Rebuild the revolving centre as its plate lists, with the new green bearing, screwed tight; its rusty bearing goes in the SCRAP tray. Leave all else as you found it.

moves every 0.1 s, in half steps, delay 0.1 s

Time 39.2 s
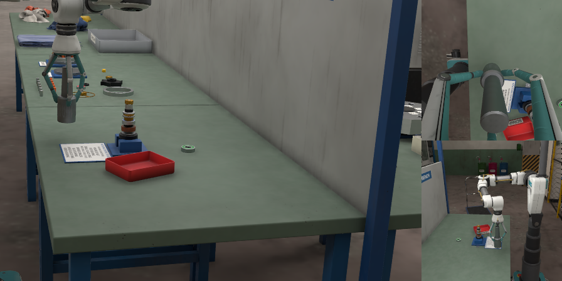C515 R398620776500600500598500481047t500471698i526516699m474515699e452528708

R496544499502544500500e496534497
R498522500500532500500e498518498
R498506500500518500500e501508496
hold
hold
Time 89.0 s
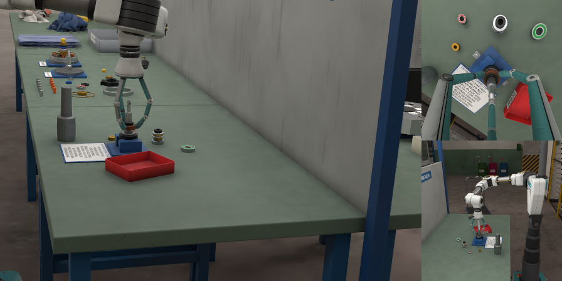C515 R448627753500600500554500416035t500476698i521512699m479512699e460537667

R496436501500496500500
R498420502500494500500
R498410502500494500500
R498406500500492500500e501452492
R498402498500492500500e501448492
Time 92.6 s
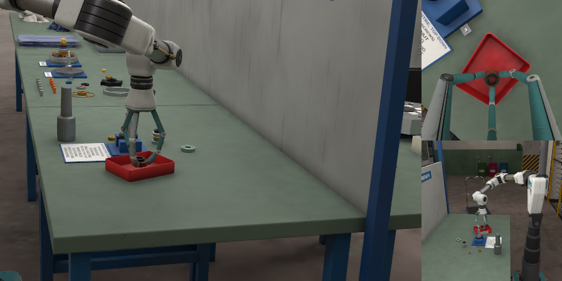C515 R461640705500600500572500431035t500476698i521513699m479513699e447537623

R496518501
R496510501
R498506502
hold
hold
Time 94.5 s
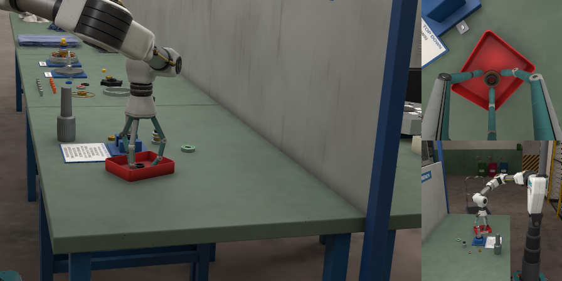C515 R461645705500600500572500431050t500469699i527516699m473516699e447539624

R498478502
R498478502
R498478502
R498480502
hold
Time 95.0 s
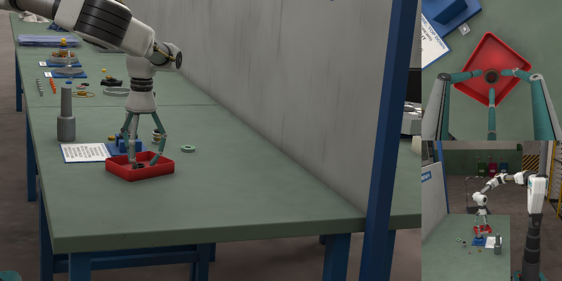C515 R462641705500600500572500431051t500468699i527516699m473516699e447538623

hold
hold
R498496502
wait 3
Rt500502500i498499500m502499500
R496500501t500504500i496498500m503497500
Rt500504500i496497500m503498500
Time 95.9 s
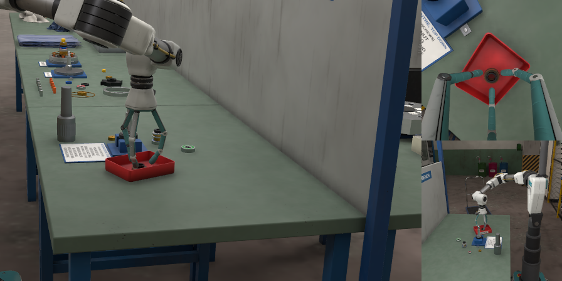C515 R462640705500600500572500431048t500469699i526516699m474516699e447537623

R496504501t500504500i496497500m504498500
R498506502m503498500
R498510502t500507499i492495498m508495498
R498508502t500501500i499500500m501499500
Ri502501501
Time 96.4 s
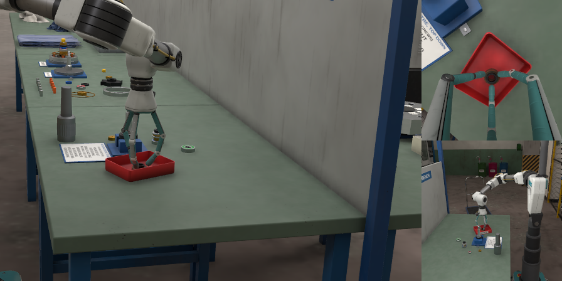C515 R461642705500600500572500431030t500477699i518510698m481511698e447538623

hold
Rm498501501
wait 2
Rt500504500i495497500m505498500
hold
Rt500504500i495497500m505497500
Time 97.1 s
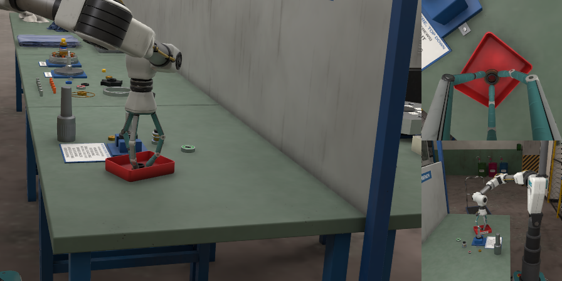C515 R461642705500600500572500431032t500478699i519511700m480511700e447538623

Rt500504501i496498500m504497500
Rt500504500i499500499m501499499
Rt500502499i493497498m506497498
hold
hold
Rm506497498
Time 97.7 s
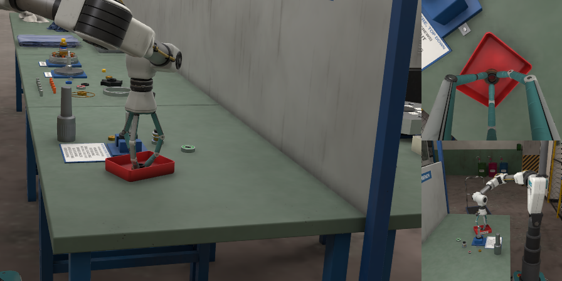C515 R462642705500600500572500431026t500482699i517509700m482510700e447538623

hold
hold
hold
R498496502
R498492502
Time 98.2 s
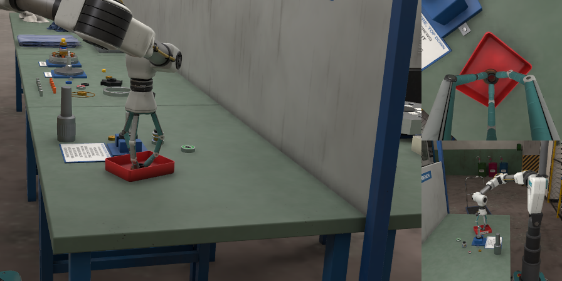C515 R461642705500600500572500431024t500482699i516508699m483509699e447538623

R498486502t500502499
R498478500
R499468504i496498498
R502456510t500501500m504498499
R515456533
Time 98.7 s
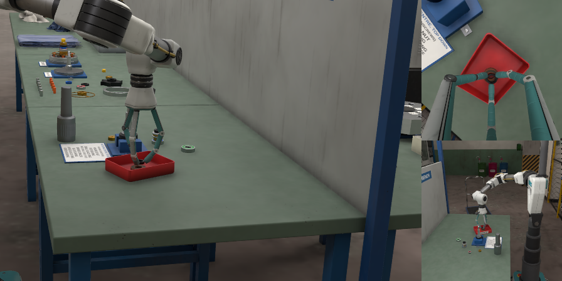C515 R461638705500600500572500431024t500482698i516508699m483509699e447537623

R531468561i496498499e527492551
R544484586e537500578
R551494601e540502595
R555498606e535508599
R555498605
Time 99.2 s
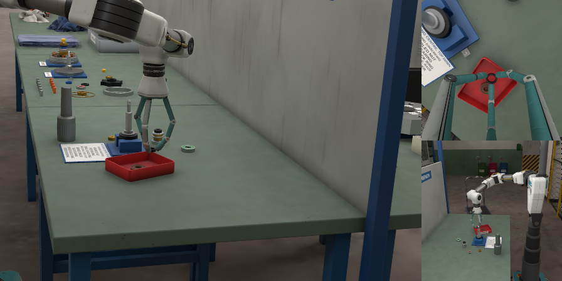C515 R469634720500600500572500431024t500481699i516508699m483508699e453536634

R555498605
R555498605
R556498608
R554498607
R551500601t500502499
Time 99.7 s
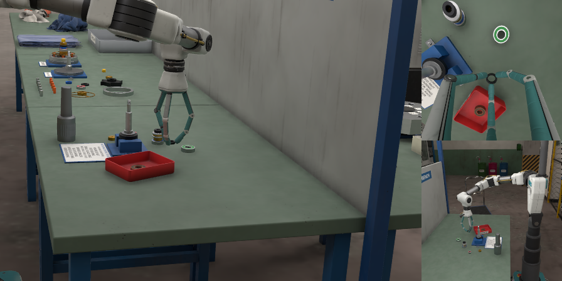C515 R482634742499600500572500431024t500481699i516508699m483508699e458538657

R547498590i497499499
R537498573
R526498555t500502500
R515498535i496498499
R507498519
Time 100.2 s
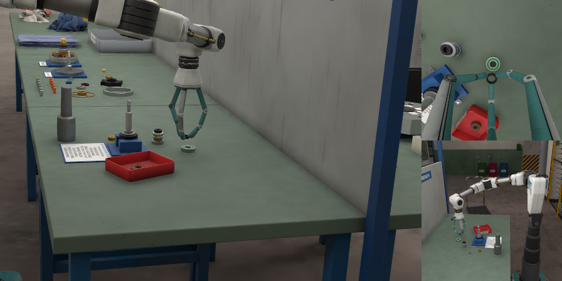C515 R490634758500600500572500431024t500482698i516508699m483508699e458540677

hold
hold
hold
hold
R500508510
R503520519
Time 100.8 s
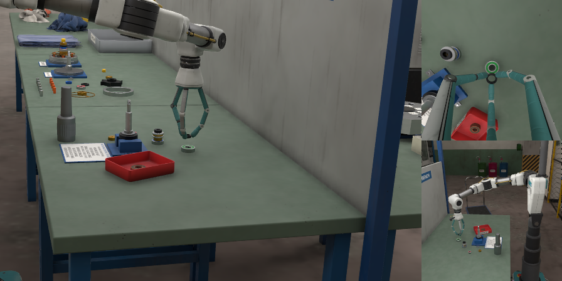C515 R491634760500600500572500431024t500482699i516508699m483508699e458540679

R504532525m504498499
R507536523
R504530517
R501522508
R497512504
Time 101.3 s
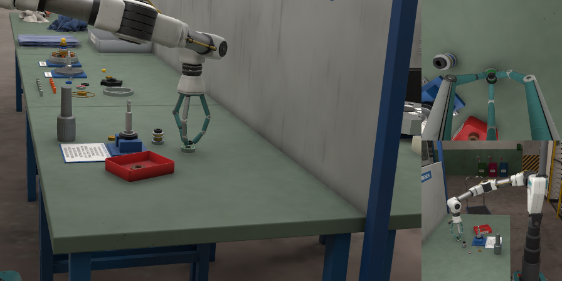C515 R493640763500600500572500431024t500482699i516508699m483508699e456544685

R498506500
hold
hold
hold
Ri497499499m503498499
Rt500501500i499500500m501499500
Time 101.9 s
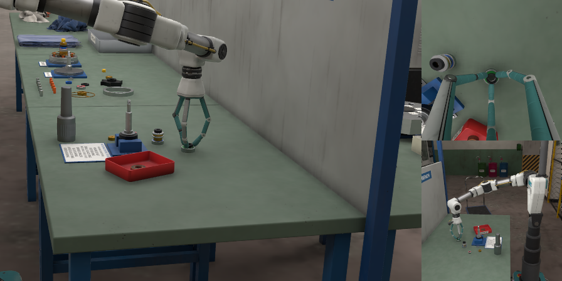C515 R493642764500600500572500431024t500482699i516508699m483508699e456545686

Rt500499500i501500500m499500500
Rt500498500i501501500m499501500
Rt500498500i502501500m498501500
Rt500497500i503502500m498502500
Rt500491500i508505500m493505500
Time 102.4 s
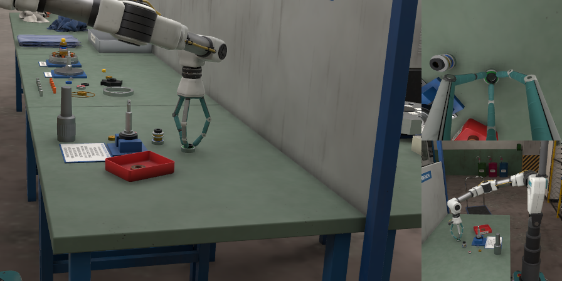C515 R493642764500600500572500431028t500479699i518509699m481509699e456545686

Rt500489500i509506500m491506500
Ri507505500
Rm497503500
R498500502
R496504501
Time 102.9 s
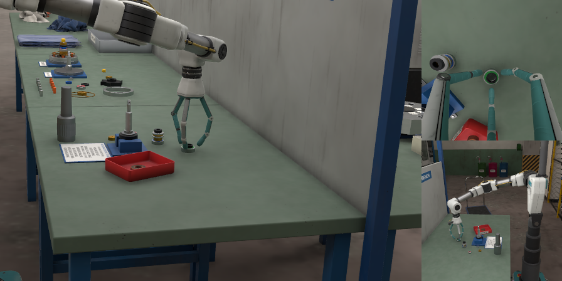C515 R493642764500600500572500431051t500468699i528516699m472516699e456545686

R496510501
R496514501
R496516501
hold
hold
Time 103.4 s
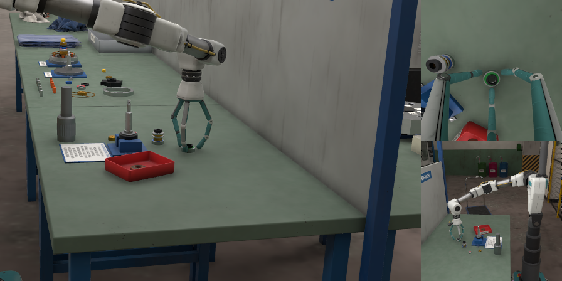C515 R493645764500600500572500431051t500468699i528516699m472516699e456546686

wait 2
Rt500504500i495498500m504497500
Rt500510500i491495500m509495500
R498498500t500503500i495498499m504497499
Ri499500500m500500501
Rt500502500i496498499m504498499
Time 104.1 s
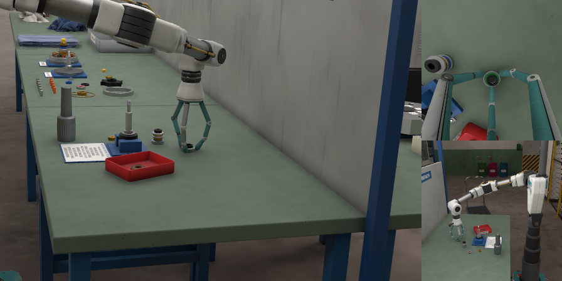C515 R493646764500600500572500431039t500474699i523513699m477513699e456547686

Rt500508499i490495498m510495498
Rt500510498i487493497m513493496
hold
hold
hold
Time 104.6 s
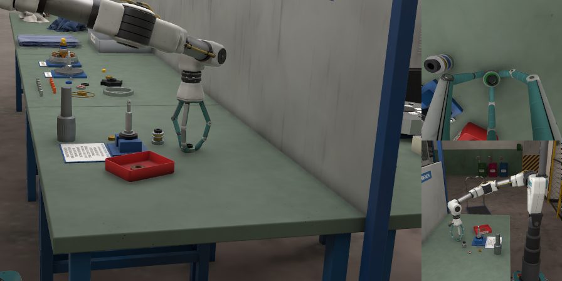C515 R493646764500600500572500431037t500475699i521512699m478513699e456547686

R498488502
R498470502
R498444502
R496416501
R496392501
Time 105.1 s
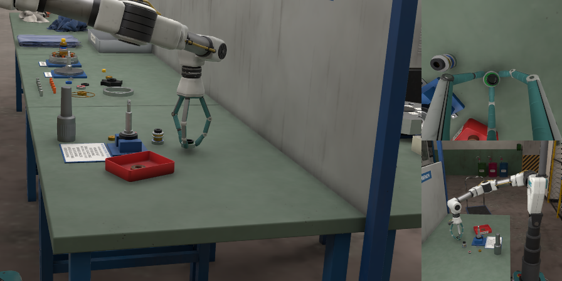C515 R493641764500600500572500431037t500475699i521512699m478513699e456545686

R496374499
R494364499
R486362498
R470374495
R451392490
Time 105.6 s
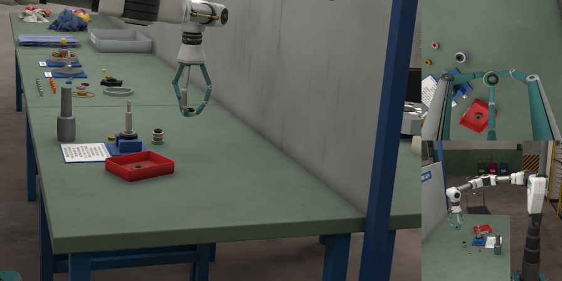C515 R492615763501600500572500431037t500475699i521512699m478513699e459532681

R427416485
R404438479
R385460474
R371478472
R367490471e500492458
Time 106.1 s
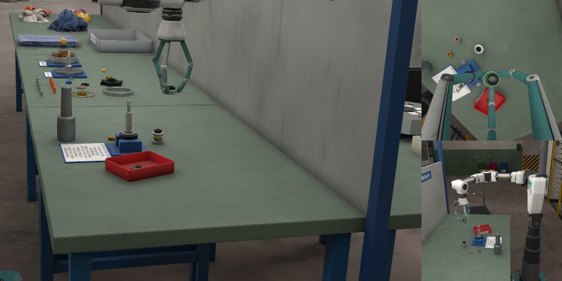C515 R475600760501600500572500431037t500475699i521512699m478513699e460524672

R373496472
R389500475
R410506480
R437514486
R461520492
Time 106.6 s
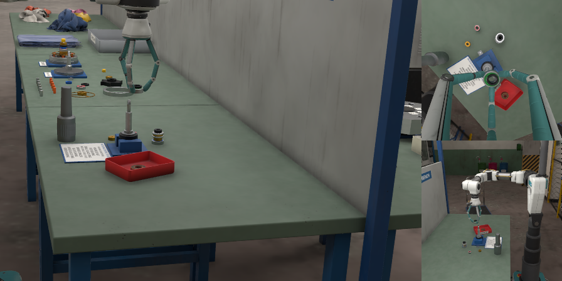C515 R452600754501600500572499431037t500475699i521512699m478513699e460523666

R480520497
R490514500
hold
R496502501
hold
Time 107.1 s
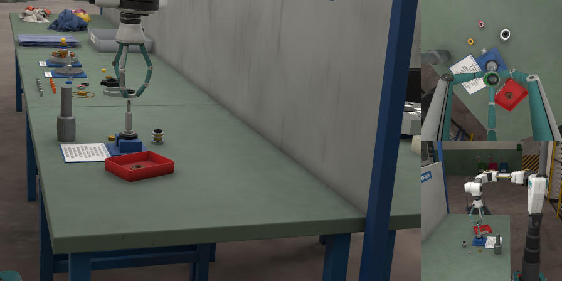C515 R448604753500600500572500431037t500475699i521512699m478513699e460525666

hold
hold
R498514500t500512497i483491494m516491495
R496532499t500525491i468482486m532482487
R498548500t500538484i453473474m547473475
R498552502t500538484i452472473m549472474
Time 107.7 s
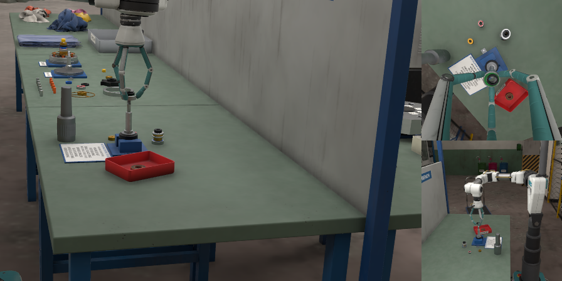C515 R448606753500600500572500431036t500476698i520512699m478513699e460526666

R498548502t500536485
R498542502t500535486i452470472m549471473
R498536502
R498534502
R498542500
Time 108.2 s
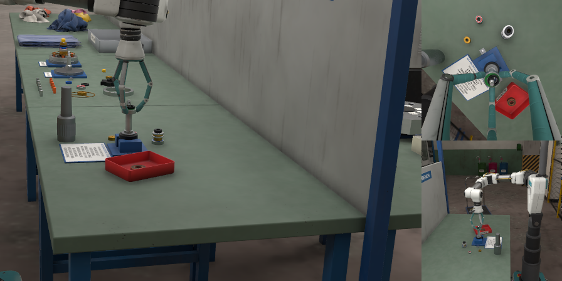C515 R448616753500600500572500431034t500478697i520513699m479513699e460531666

R498546500
R498544500
R498538500
R498532500
R498530500
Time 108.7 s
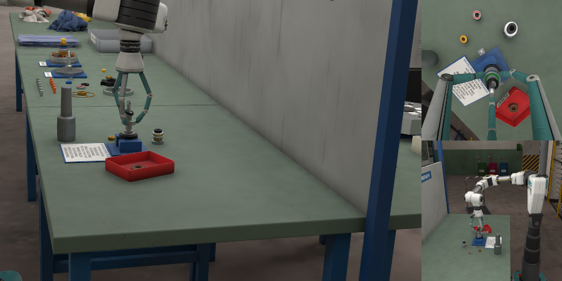C515 R448625753500600500572500431034t500477697i520513699m479513699e459536667

R498534500i452472473m548472474
R498540500
hold
R498524498
hold
